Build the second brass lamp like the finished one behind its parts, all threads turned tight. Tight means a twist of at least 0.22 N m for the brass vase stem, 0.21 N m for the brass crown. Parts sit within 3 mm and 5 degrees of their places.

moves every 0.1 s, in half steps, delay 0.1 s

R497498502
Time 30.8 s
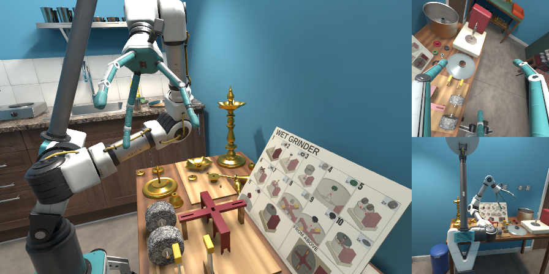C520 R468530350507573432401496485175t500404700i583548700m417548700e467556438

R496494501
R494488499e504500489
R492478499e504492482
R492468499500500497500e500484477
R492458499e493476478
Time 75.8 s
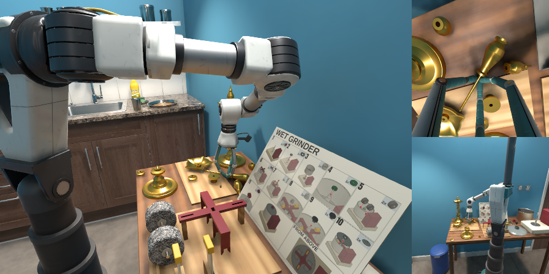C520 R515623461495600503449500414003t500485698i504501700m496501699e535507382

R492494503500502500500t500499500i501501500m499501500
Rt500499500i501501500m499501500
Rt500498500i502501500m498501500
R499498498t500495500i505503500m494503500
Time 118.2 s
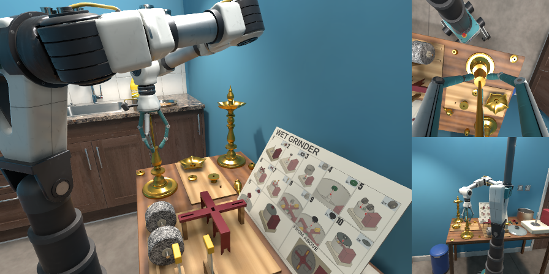C520 R445581448499600500492500600035t500476700i520512699m479512699e522481412

R496498498500394500500
R496498498500440500500t500506500i496498500m504498500
R497498500502500499500t500501499i496498500m504497500e502496496
R497498500502558499500i496497500m501500500e502494496
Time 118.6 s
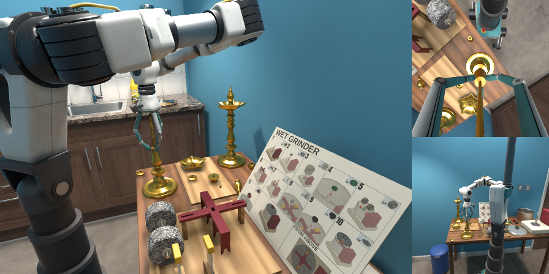C520 R445581448499600499435500576026t500481700i516510699m483510700e522481412

R497498500500600500500t500504499i498498499m503499499
R499498498500622500500t500510498i493496497m508495497
R499500498500632500500t500512497i489496496m511492496e507506492
R497500500500636500500
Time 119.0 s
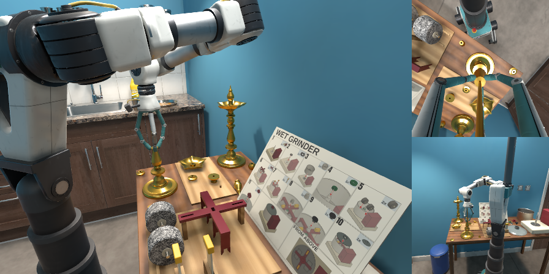C520 R445581448499600500474500596024t500482700i516508699m485510699e522481412

R497498500500638500500i488496496m509491496e505500493
R497498500498638501500i488495496m509490496
R497498500500636500500e505496493
R497500500500636500500t500511497i488495496m510490496
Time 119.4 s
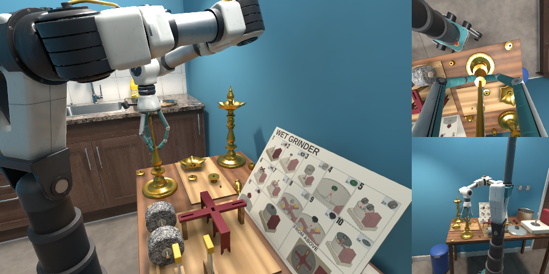C520 R445581448499600500550501587023t500482699i515508699m485510699e522481412

R496498498499636498500
R496498498499638498500e502498496
R497498500500638500500t500510497
R496498498500638500500
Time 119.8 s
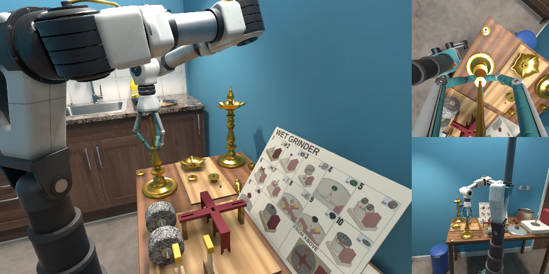C520 R445581448499600500597501526022t500483699i515509699m484510699e522481412

R496498498500638500500i487494496m512489495e503500495
R496500498500638500500t500511497i486493495
R496500498500636500500t500512496i484492494m514487494
R496500498500636500500e502498496
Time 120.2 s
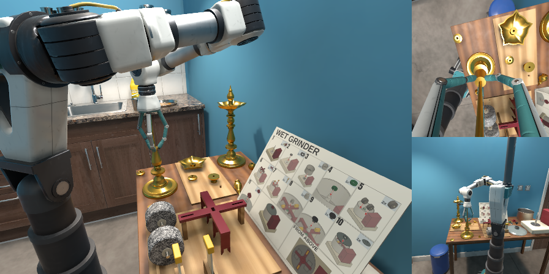C520 R446581448499600500586501449022t500483699i515509699m484510699e522481412

R496498498498636501500
R496498498498638501500
R496498498498638501500
R496498498499638498500e502500499
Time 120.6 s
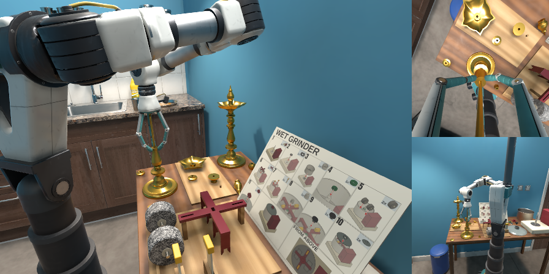C520 R446581448499600500525501403022t500483699i515509699m485510699e522481412

R494498499499638498500
R494498499499638498500
R494500499500638500500e502498496
R496498501500636500500
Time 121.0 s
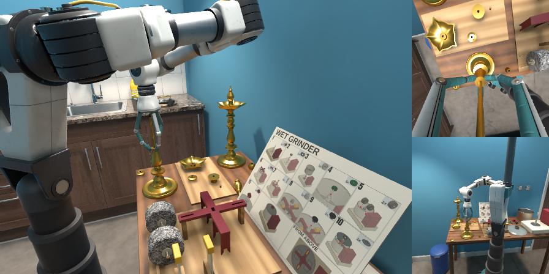C520 R446581448500600500448500415022t500483699i515509699m485509699e521481412

R496498501500636500500
R496498501498636501500
R496500501500638500500i483494494m512487494e503500495
R497498500500614500500
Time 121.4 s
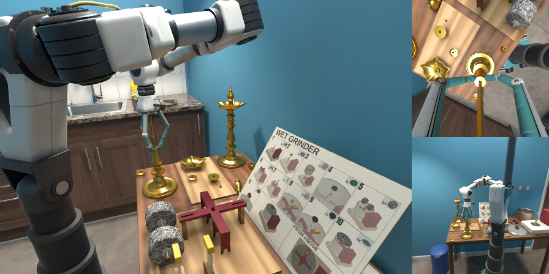C520 R445581448500600500403500477022t500482699i515508699m485509699e521481413

R496498501500572500500
hold
Ri486494495m514489494
R498498501
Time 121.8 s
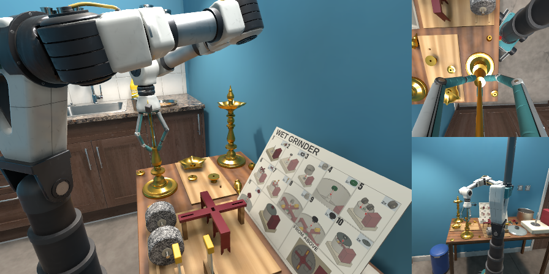C520 R445581448500600500404500527022t500482699i514509699m484507699e521480413

hold
Rt500510497i489495496m511492496
R497498500500492500500t500503499i496498499m504497499
R496498501500478500500t500499500i501500500m499500500
R497498500500442500500t500499500i501501500m499500500
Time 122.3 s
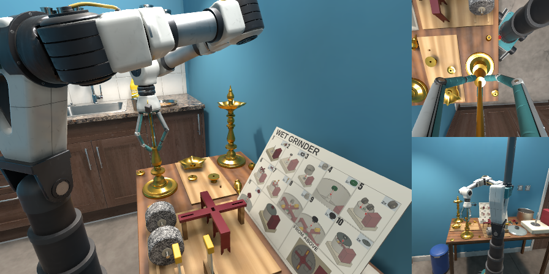C520 R445581448499600500404500527023t500482699i514509699m484508699e521480412

R497498500500406500500t500499500i501501500m498501500
R497498500502378499500t500498500i502501500e503502495
R497498500503368500500t500497500i503501500m497502500
R496498498501364502500e507498492
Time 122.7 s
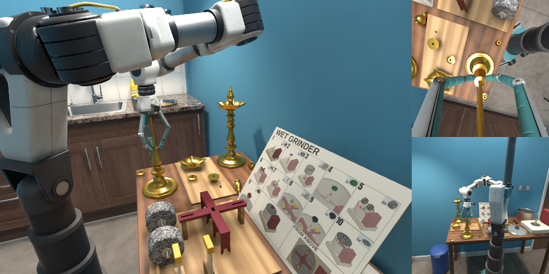C520 R445581448500600499401499483028t500479700i516511699m481509700e521481412

R498498497500364500500i502501500m499502500
R499498498500364500500i502501500
R496500498500364500500m500501500e502502496
R497500500501364502500i501500500
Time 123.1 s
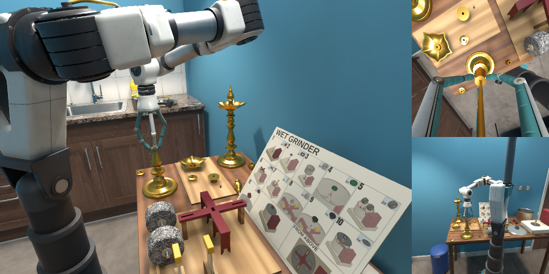C520 R445581448499600500442499418034t500476700i519512699m480511700e521481412

R497498500501364502500m500501500
R499496498501364502500e502500493
R499496498503364500500
R497498500503364500500
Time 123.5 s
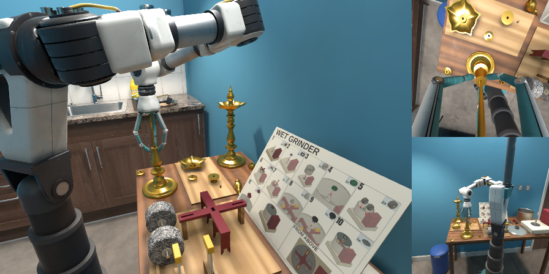C520 R445581448499600499517500401034t500476700i520512699m480512700e522481412

R496500498500364500500e503500498
R498500497500364500500
R497498500500364500500
R497498500501364502500e505502493
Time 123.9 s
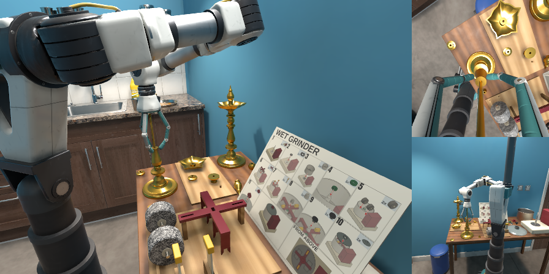C520 R445581448499600499582500443034t500476700i520512699m480512700e521481412

R497498500501364502500
R497498500501364502500
R496498498500364500500e505504496
R499498498502364499500
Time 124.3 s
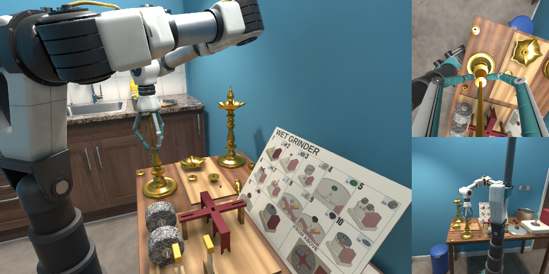C520 R445581448499600499598501517034t500476700i520512699m480512700e521481412

R497498500503364500500e503498495
R496498498501364502500
R496498498500364500500
R496498498500364500500
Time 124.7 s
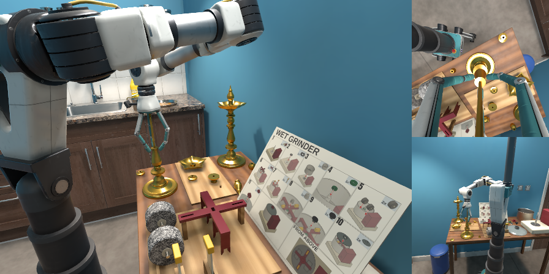C520 R445581448500600500557501582034t500476700i520512699m480512700e521481412

R497498500500364500500e502500496
R497498500500364500500
R499498498500368500500t500503500i498499500m503498500
R496496498501384502500t500505500i496498500m505497500e502500493
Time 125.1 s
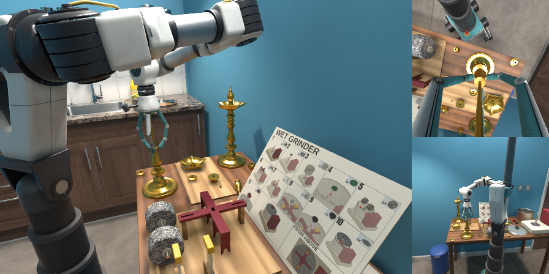C520 R445581448500600499482501598034t500476700i520512699m480512700e521481413

R498498497500412500500t500505500
R499498498500470500500t500501500i497498500m505497500
R497498500500528500500i497498501m501500500
R497498500500582500500i497498500
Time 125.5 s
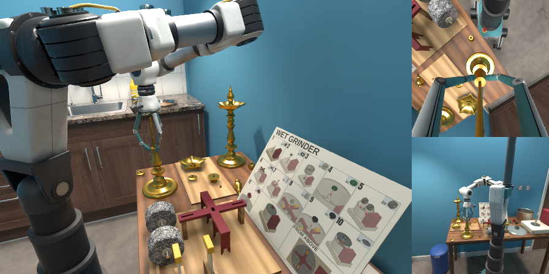C520 R445581448500600500434500575026t500481700i516510699m483509700e521481412

R496498498500612500500t500502499i499499499m503498498e500500497
R497498500499630498500t500507498i493497497m509493497
R497500500499634498500t500511497i487493495m515490495
R496500498499636498500t500511497m515490495e506502495
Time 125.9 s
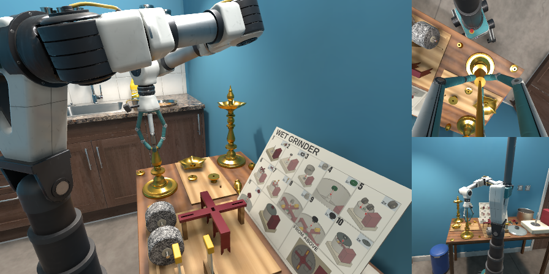C520 R445581448500600500483500599024t500481699i515508699m484510700e521481412

R496500498500636500500t500509498i490495497m511492496
R496498498500638500500t500509497i488494496m513490495e504496492
R496500498500638500500t500510496i486493495m514489494
R496498498499638498500t500512496i485492494m516488493
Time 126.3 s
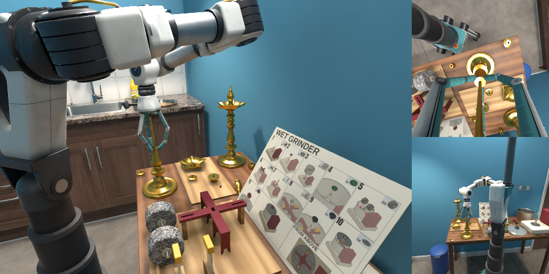C520 R445581448499600499558501582022t500482699i515508699m485511700e521481412

R496498498499638498500t500511497
R496498498499638498500i484492494m515487494e502498496
R496498498500636500500i484493495
R496498498500636500500
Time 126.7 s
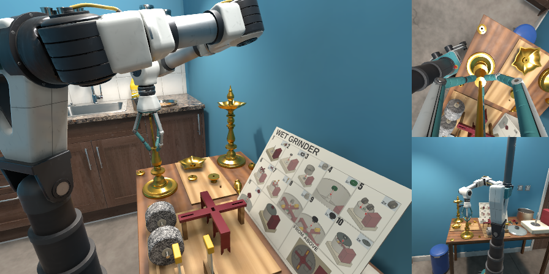C520 R445581448500600499599501516022t500483699i515508699m486511699e521481412

R496498498500636500500
R496498498499638498500e505504496
R496498498499638498500
R496500498499638498500e502498496
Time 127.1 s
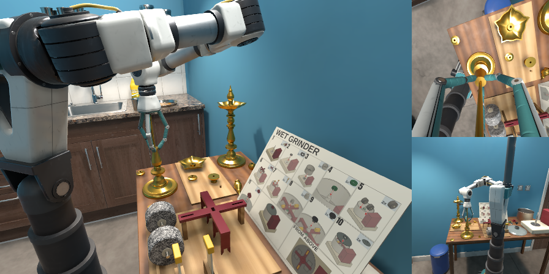C520 R446581448499600500581501441022t500483699i515508699m486511699e522481412

R496500498500638500500
R496498498500636500500
R494498499500636500500e503500495
R494498499499636498500
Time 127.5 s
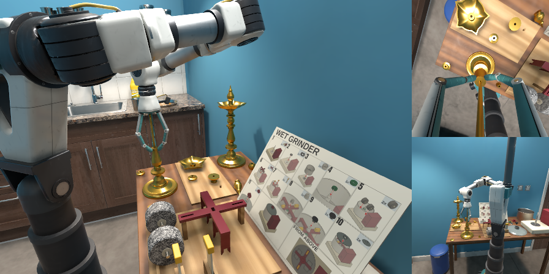C520 R446581448499600500514500401022t500483699i516508699m486511699e522481412

R494500499499638498500
R494500499499638498500e505500496
R496500498500638500500
R496498498500638500500i482494494m513487494
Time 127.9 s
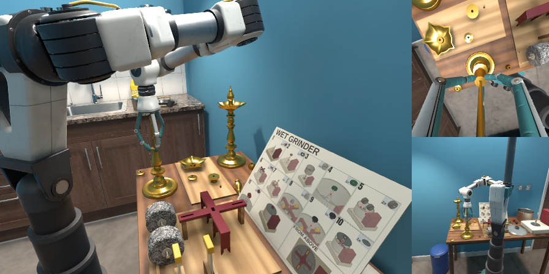C520 R445582448500600500440500420022t500482699i516507699m487510699e521481412

R496500498500638500500e507500492
R497500500499636498500
R496500501499630498500
R497500500500592500500t501510497i486496495m512490495
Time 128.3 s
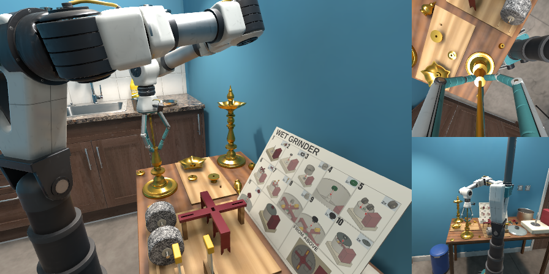C520 R445582448500600500401500487022t500482699i515507699m486510699e521481413

R497498500500550500500t501512497i484495495m513489495
R497498500500518500500t501513496m514489494
hold
Rt501508498i489497497m510491496
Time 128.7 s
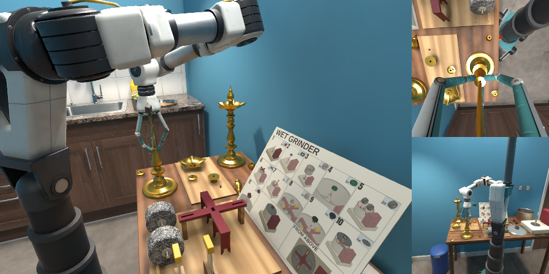C520 R445582448500600500404500528022t500482699i515508699m485510699e521481413

Rt501509498i488496497m511491496
R497498500500496500500t500505499i494498498m506495498
R497500500500488500500t500501500i499500500m501500500
R496500498500462500500t500499500i501501500m499500500e507496492
R496500498501424502500t500499500i501501500m499501500
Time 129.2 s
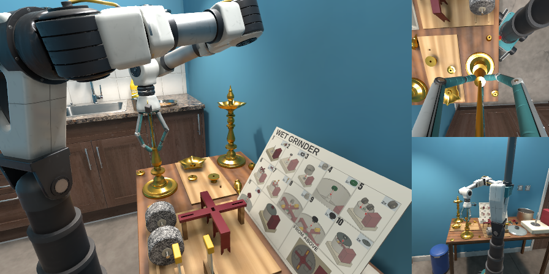C520 R445581448500600499403500526024t500481699i515508699m485510700e521481413

R496498498501390502500t500498500i502501500m498501500
R499498498500372500500t500498500m498502500e507498492
R499498498500366500500t500498499i502501499
R497498500500364500500i502501500m497501500
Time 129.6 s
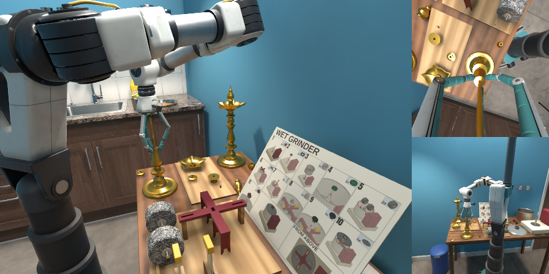C520 R445582448499600500403499474029t500478700i517509699m482511700e522481412

R496498498500364500500t500499500i502502500e502500496
R497498500500364500500i502502501
R497498500500364500500
R499498498500364500500e503500495
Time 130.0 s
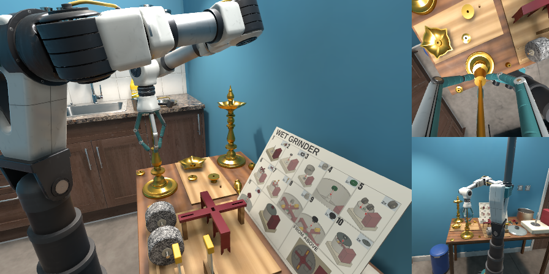C520 R445582448500600499450499413034t500476699i520511699m480512700e521481413

R498498497501364502500
R498498497501364502500
R496498498501364502500e507500492
R497498500500364500500
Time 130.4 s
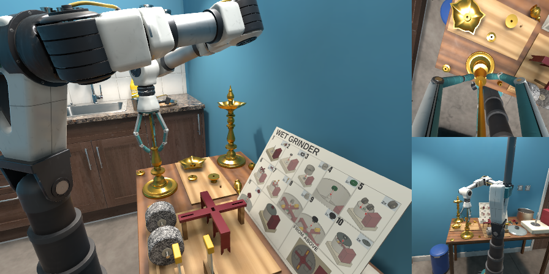C520 R445582448500600499526499404035t500476699i520512700m480512700e521481413

R497498500500364500500
R497498500500364500500e502500496
R497498500501364502500
R497498500501364502500
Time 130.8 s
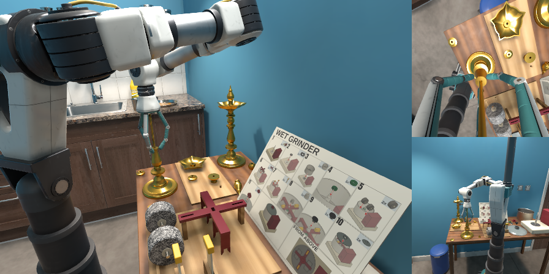C520 R445582448500600499587499451035t500476699i520512700m480512700e521481413

R498498497501364502500e502500493
R498498497500364500500
R496498498500362500500
R497498500500362500500e506502495
